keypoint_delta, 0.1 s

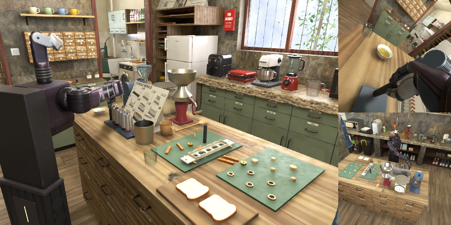R -428 522 1617, 1 100 0, -24 0 97, 13, tips 13 26 105, 20 51 105, 5 51 105, -8 36 47, -18 35 42. Base. Camera 1537, 0 33 94, 100 1 0

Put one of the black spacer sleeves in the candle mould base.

R500500500497499512503499488t501505499i500499500m500497499r500500500l500500500 B500500500
